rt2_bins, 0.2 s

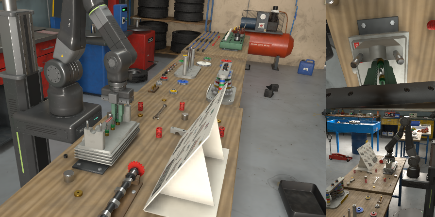R 357 -106 907, 0 0 -100, 100 1 0, 13. Base. Camera 797 -1052 1400, -25 88 -40, 96 29 5

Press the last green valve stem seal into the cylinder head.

0 128 128 121 128 128 128 255 128 128 128
